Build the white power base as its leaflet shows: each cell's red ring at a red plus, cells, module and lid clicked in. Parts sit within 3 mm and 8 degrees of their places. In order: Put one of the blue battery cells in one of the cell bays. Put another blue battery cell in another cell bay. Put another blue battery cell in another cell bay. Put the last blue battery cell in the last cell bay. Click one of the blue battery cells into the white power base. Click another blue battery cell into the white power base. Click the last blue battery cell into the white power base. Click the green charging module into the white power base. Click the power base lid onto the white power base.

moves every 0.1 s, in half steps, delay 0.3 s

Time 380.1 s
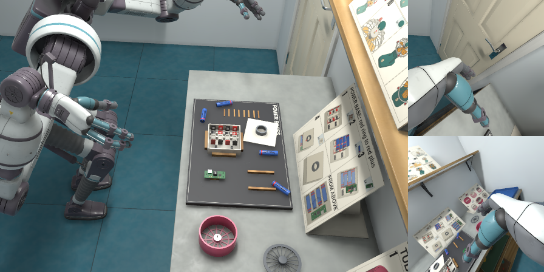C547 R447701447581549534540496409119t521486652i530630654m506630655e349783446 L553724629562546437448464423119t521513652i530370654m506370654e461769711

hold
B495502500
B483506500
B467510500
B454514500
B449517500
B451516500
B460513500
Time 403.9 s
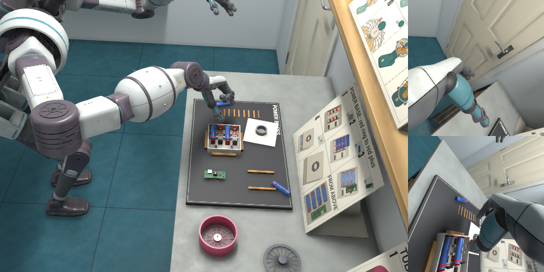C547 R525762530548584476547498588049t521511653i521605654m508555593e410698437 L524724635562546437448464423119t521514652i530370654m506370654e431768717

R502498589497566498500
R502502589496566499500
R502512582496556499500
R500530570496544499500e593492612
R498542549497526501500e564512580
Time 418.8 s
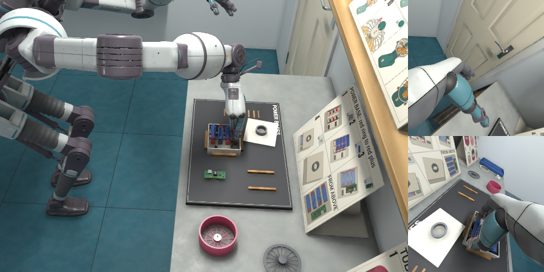C547 R534770513509600501495502400038t521517653i521597655m508555579e447670476 L524724635562546437448464423119t521514652i530370654m506370654e431768717

R498510499
R498510499
R498510499
R500510500
R500510500
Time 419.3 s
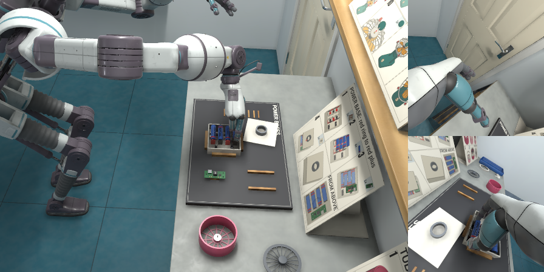C547 R534772513509600501494502400038t521517653i521597655m508555579e447671476 L524724635562546437448464423119t521514652i530370654m506370654e431768717

R500500500t500515498m500501499
hold
hold
hold
hold
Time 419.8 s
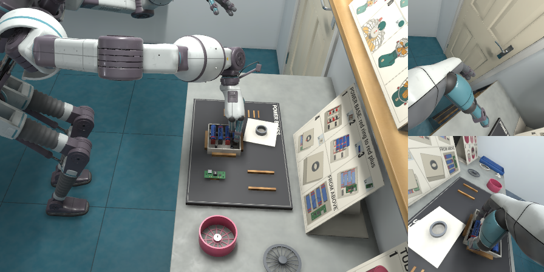C547 R534773513509600502494502400039t521517653i521597655m508556579e447671476 L524724635562546437448464423119t521514652i530370654m506370654e431768717

hold
Rt500514499i502486499
Rt500507500i501493500
R500500500499500502500t500499500i499500500
R500500500499500504500i500500499
Rt500499500i500501500
R502502501501500503500
R502500501t500499500i500501500
R500496500501500503500t500496500i500503500
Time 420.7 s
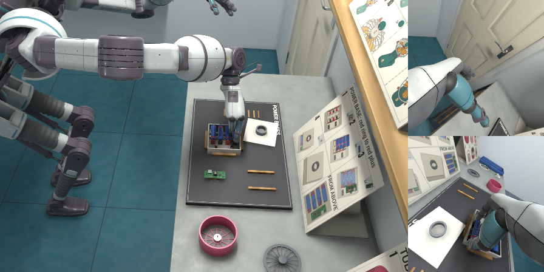C547 R534773512508600501494502400041t521516653i521599655m508556578e448671476 L524724635562546437448464423119t521514652i530370654m506370654e431768717

R500490500i500503500
R500482500499500502500t500498500m500499502
R500478500m500499507
R500482500499500502500t500501500
Rm500500507
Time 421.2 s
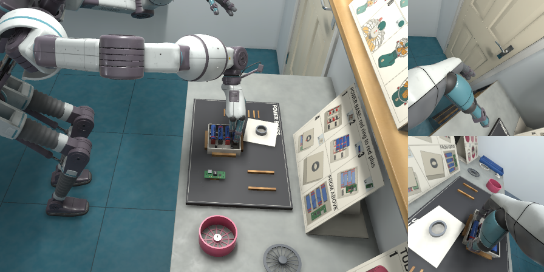C547 R534772513506600502494502400046t521513653i521602655m508556578e448671477 L524724635562546437448464423119t521514652i530370654m506370654e431768717

Rm500500507
R500500500m500500507
hold
Rm500500502
Rt500502500i500499500
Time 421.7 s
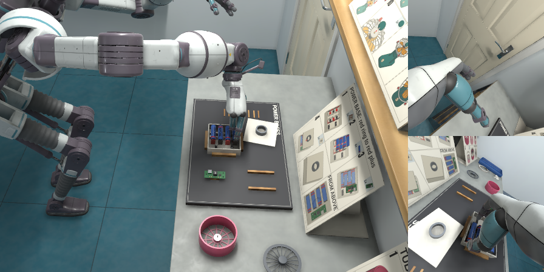C547 R534769513505600501494501400045t521513653i521602655m508555588e447670477 L524724635562546437448464423119t521514652i530370654m506370654e431768717

R500496500t500506500i500495500
R500494500501498503500t500509500i500492500
R500494500499498504500t500511500i501490500
R500496500499498504500t500511500i501489500
R499498502498498506500t500510500i501489500
R499502502498498506500t500509500i501489500
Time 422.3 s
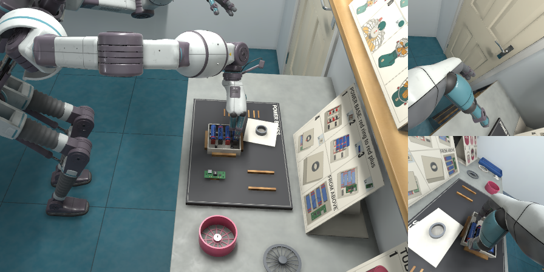C547 R534768513504600501495501400038t521518653i521598655m508555592e447669477 L524724635562546437448464423119t521514652i530370654m506370654e431768717

R500506500t501509500i501494500
R500508500t501503500i501494500
Rt500503500
Ri500497499
Rt500507498i501493498m500500498
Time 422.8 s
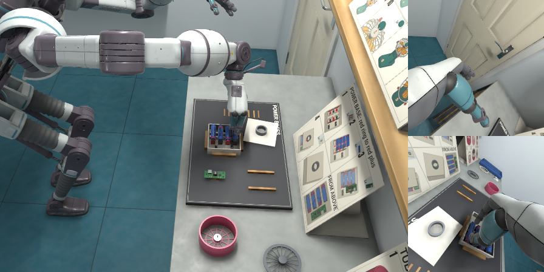C547 R534768513500600500496500400015t521533653i523582655m508554592e448669479 L524724635562546437448464423119t521514652i530370654m506370654e431768717

Rt500502500i500501500m500500501
R500502500t500503499i500498500m500499500
R500508500t501506499i501495499m500500497
R498514499t500499501i500502501m500500501
R500518500i499504501
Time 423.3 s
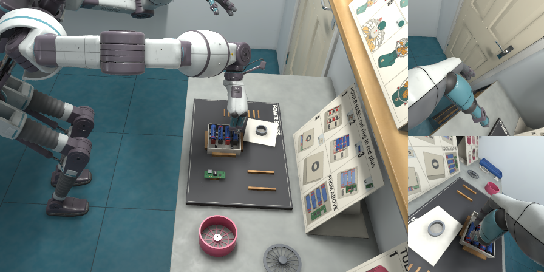C547 R534768513500600500496500400006t522539652i524576654m509554592e448669479 L524724635562546437448464423119t521514652i530370654m506370654e431768717

R500518500t499495501m500500502
R500516500
R500516500
R500518500
Ri500501500
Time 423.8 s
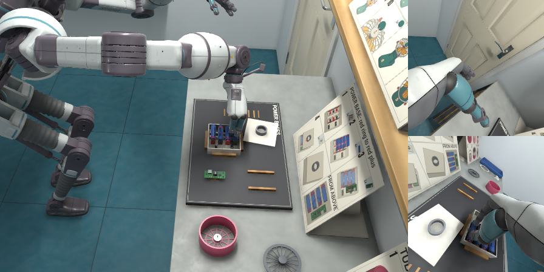C547 R533771513500600500496500400007t521539653i524578655m509554593e449671479 L524724635562546437448464423119t521514652i530370654m506370654e431768717

R500498500t500498500i500502500
R496486499
R486480500i500501500
R474482502
R468492500i500499500
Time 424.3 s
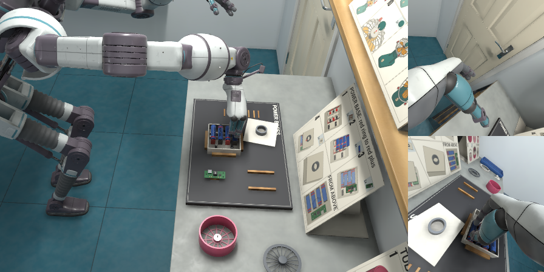C547 R533773513500600500496500400008t521538653i523579655m509554593e449671479 L524724635562546437448464423119t521514652i530370654m506370654e431768717

R474500499t500501500
R484512499
R494518501
R500520500
R502516501
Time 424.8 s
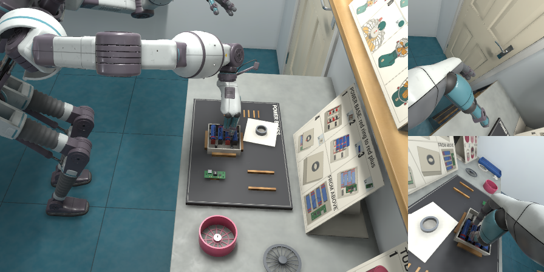C547 R528770513500600500496500400010t521537653i524579655m509554593e446669476 L524724635562546437448464423119t521514652i530370654m506370654e431768717

R500518500
hold
R500498500
R496488499
R486482500e489496488
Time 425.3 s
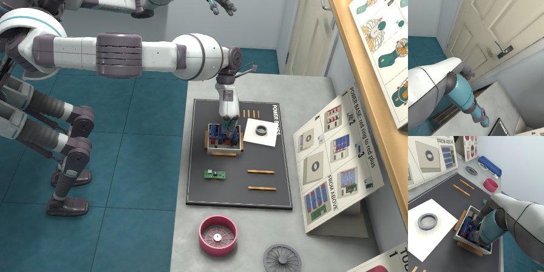C547 R527773513500600500496500400009t521538653i523579655m509554593e447670476 L524724635562546437448464423119t521514652i530370654m506370654e431768717

R474482502
R470490501
R473502501
R483512500
R494518501
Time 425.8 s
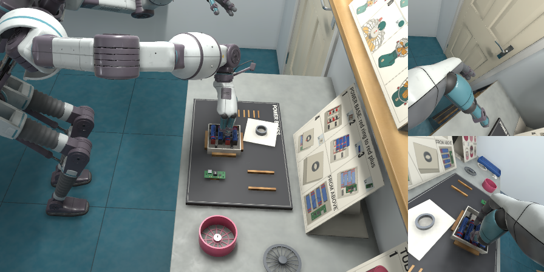C547 R524770513500600500496500400009t521538653i523579655m509554593e444669474 L524724635562546437448464423119t521514652i530370654m506370654e431768717

R500518500
R500516500
R500516500
hold
R500498500
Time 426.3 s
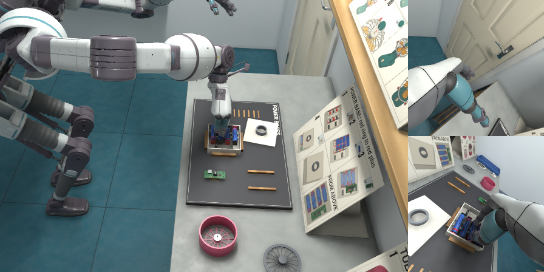C547 R521772513500600500496500400008t521538653i523579655m509554593e443669472 L524724635562546437448464423119t521514652i530370654m506370654e431768717

R497486501t501499501
R486480500
R474482502
R470492501
R473502501t500500499
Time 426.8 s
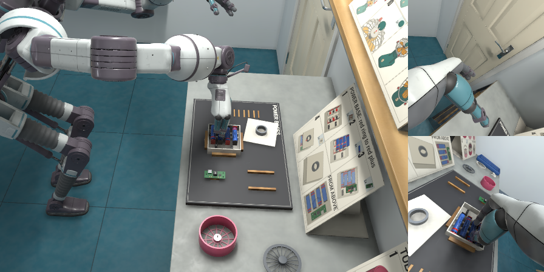C547 R520773513500600500496500400009t521538653i523579655m509554593e443669472 L524724635562546437448464423119t521514652i530370654m506370654e431768717

R484512499
R496518499
R500518500
R500518500
R498518499t500502500i500497500
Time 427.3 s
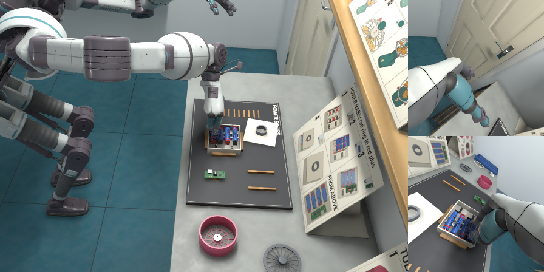C547 R514771513500600500496500400009t522537653i523579655m509554593e440668470 L524724635562546437448464423119t521514652i530370654m506370654e431768717

R500516500t500507499i501493498m500500497
Rt501511498i502488497m500499496
Rt500510498i501491498m500500496
Rt500497501i499507502m500500503
Rt499493502m500500503
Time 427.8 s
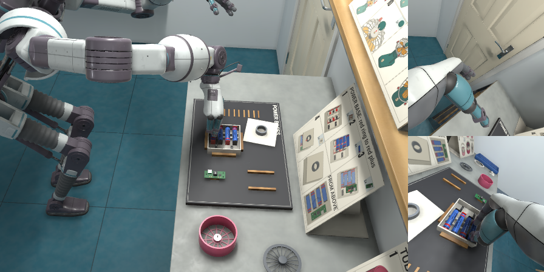C547 R514773513500600500496500400008t522537653i524577655m509554592e441669470 L524724635562546437448464423119t521514652i530370654m506370654e431768717

R499508494t499494502i499506502m500500503
R499498497t499494502i499504501
R500486500
R500476500
R500470500t500501499i500499500m500500501e490494493
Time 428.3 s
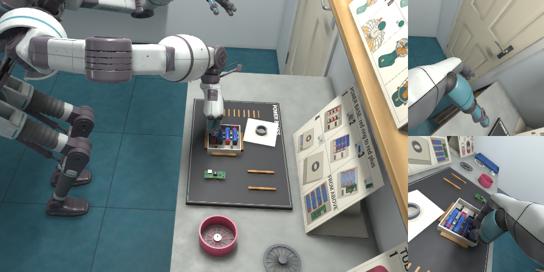C547 R514773513500600500496500400004t522541653i524575654m509554592e441669470 L524724635562546437448464423119t521514652i530370654m506370654e431768717

R500480500t500502499i500499500
R500492500t500502499
hold
Rt500501500
Ri500501500
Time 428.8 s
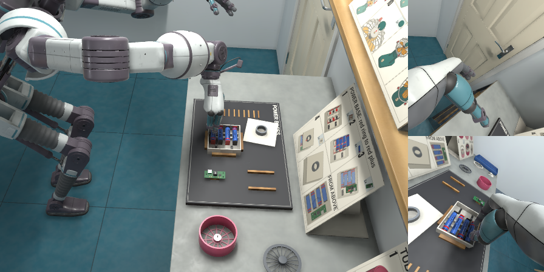C547 R514768513500600500496500400008t521538653i523577655m509554593e439667469 L524724635562546437448464423119t521514652i530370654m506370654e431768717

Rt500495501i499508501
Rt499479503i498521502
Rt500464502i498537501
Rt501459499i499535499
Rt501471497i500529496
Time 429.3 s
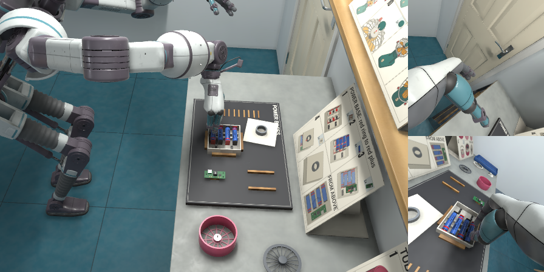C547 R514768513500600500496500400008t521538653i523579655m509554593e439667469 L524724635562546437448464423119t521514652i530370654m506370654e431768717

Rt500481496i500516496
hold
Ri500504499
R499498497t500503501i500497501
R500486490500494500500t500507502i500493502
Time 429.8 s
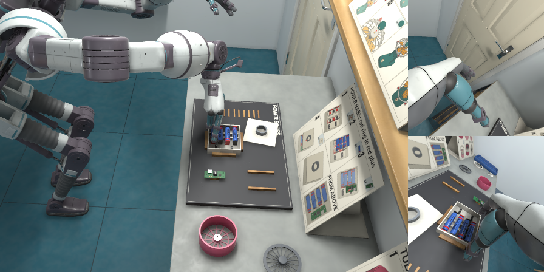C547 R514768513500600500496500400082t522489653i521627654m509554593e439667469 L524724635562546437448464423119t521514652i530370654m506370654e431768717

R501474481500484500500t500510501i500491501
R500468468500470500500t500511500i500490500
R500474454500458500500t500510500i500491500
R500486444500446500500t500509500i500491500
R500496440500438500500t500510500i500490500
